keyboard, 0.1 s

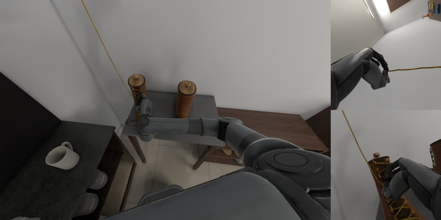R -161 455 459, -61 33 72, 53 -51 68, 0, tips 17 35 108, 25 58 109, 6 44 73, -13 41 65. L -238 -87 434, 48 7 87, -79 47 40, 0, tips 18 -39 107, 24 -50 109, 6 -44 66, -13 -42 58. Base. Camera 628, 0 76 65, 100 0 0

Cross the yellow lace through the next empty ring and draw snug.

R> d2 r1 s3 z3 L> r1
